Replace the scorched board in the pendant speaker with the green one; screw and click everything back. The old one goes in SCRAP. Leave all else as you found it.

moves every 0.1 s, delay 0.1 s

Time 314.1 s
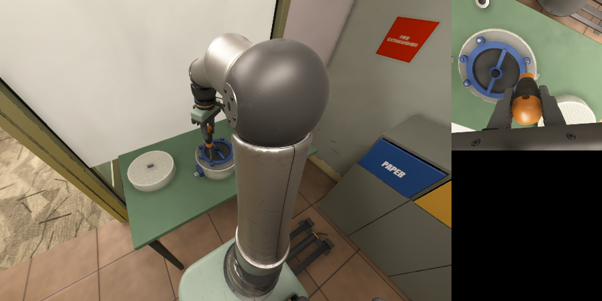C547 R482607371500600500469500405031e509522289

R499502500500441500500
R500502499500441500500
R500502499500441500500
R500502499500441500500
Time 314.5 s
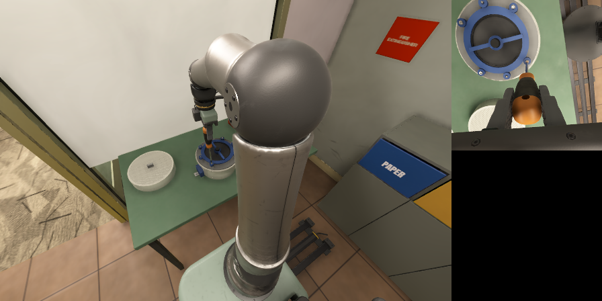C547 R481608371500600500555500417031e510522289

R500501500500441500500
R500500500500441500500
R501499500500441499500
R501499500500441499500
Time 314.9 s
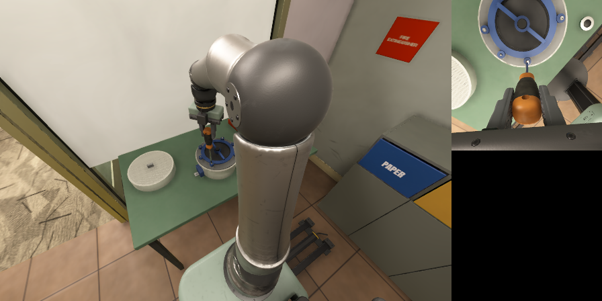C547 R482609371500600500600500491031e510522289

R500500499500441500500
R500500500500441500500
R500500500500441500500
R500500500500441500500
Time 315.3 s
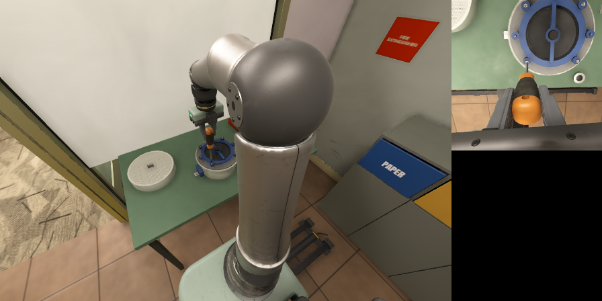C547 R482609371500600500569500572031e510522289

R501500500500441500500
R501500500500441500500
R500500500500441499500
R500500501501441499500
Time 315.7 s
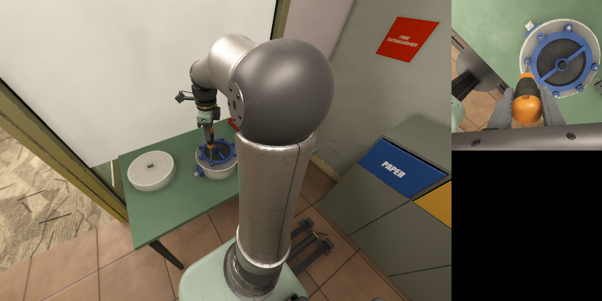C547 R482609370500600500487500599031e511522289

R500503501500441500500
R500505500500449500500
R500504500500491500500
R500502500500535501500
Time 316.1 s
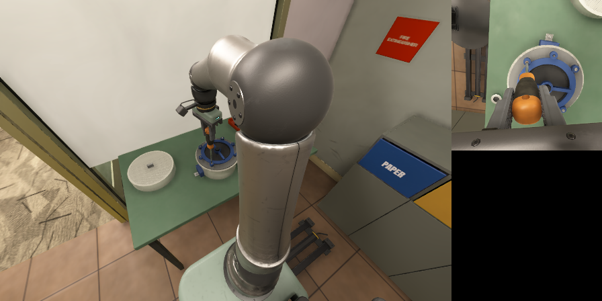C547 R482610371500600500431500572031e511522290

R500502500500555500500
R500502500500560500500
R500502499500561500500
R500502500500561500500
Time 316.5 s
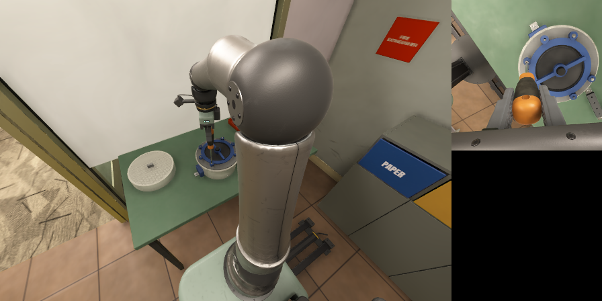C547 R482610371500600500503500600031e510522290

R499502500500560500500
R499502500500560500500
R500502500500560501500
R500502500500561501500
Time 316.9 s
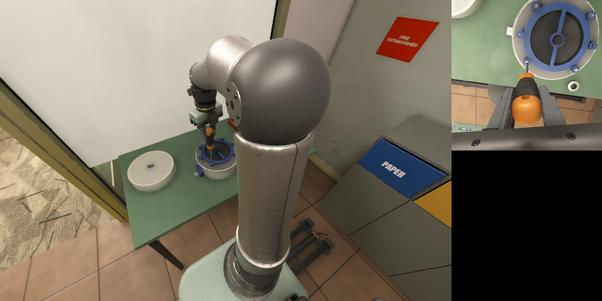C547 R482610370500600500586500551031e510522289

R499502500500561500500
R499502500500560500500
R499502501500560500500
R500502501500560501500
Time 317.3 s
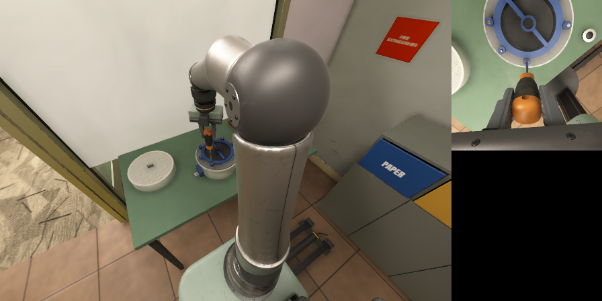C547 R482610370500600500597500475031e510522289

R500502501500560501500
R500502500500561500500
R500502501500561500500
R500502501500560500500
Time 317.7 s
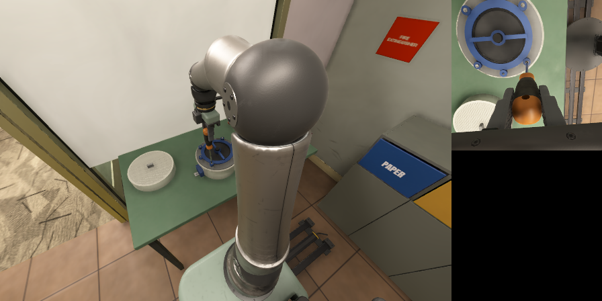C547 R482610371500600500530500405031e509522290

R500502500500560501500
R500502500500560500500
R500502500500560500500
R500502501500557500500
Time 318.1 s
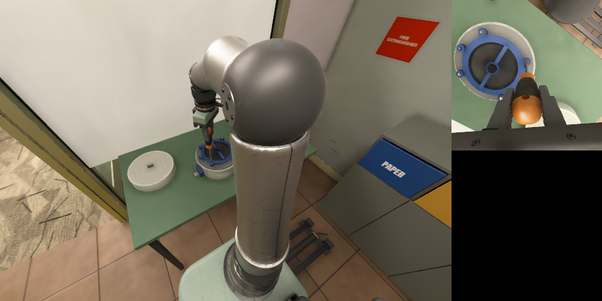C547 R482610371500600500455500411031e509522289

R500502500500536500500
R500502500500513500500
hold
hold
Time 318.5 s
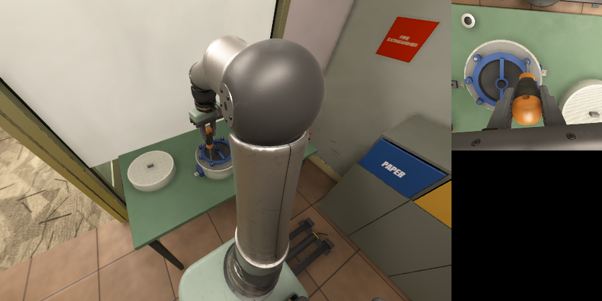C547 R482610371500600500422500437031e509522290

R500496500500476500500
R500491500500451500500
R500493500500443500500
R500500500500442500500
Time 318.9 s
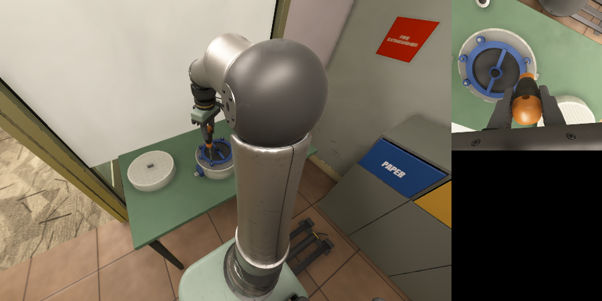C547 R482608371500600500469500405031e509522289

R499503500500441500500
R500502499500441500500
R500501499500441500500
R500501500500441500500
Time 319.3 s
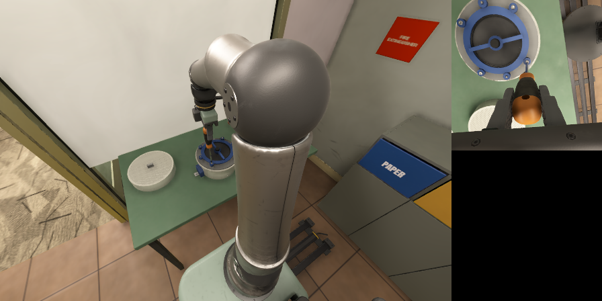C547 R482609371500600500555500417031e510522289

R500501500500441500500
R500500499500441500500
R500499499500441499500
R500499500500441499500
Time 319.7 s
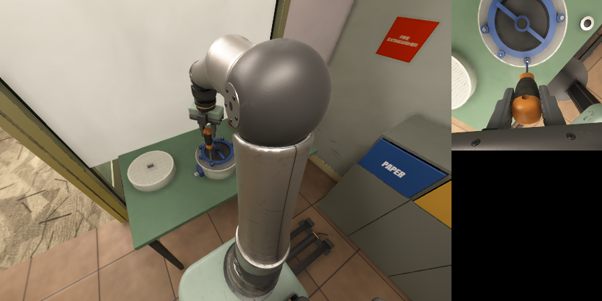C547 R482609370500600500600500491031e510522289

R500500500500441500500
R501500500500441500500
R501500500500441500500
R500500500500441500500
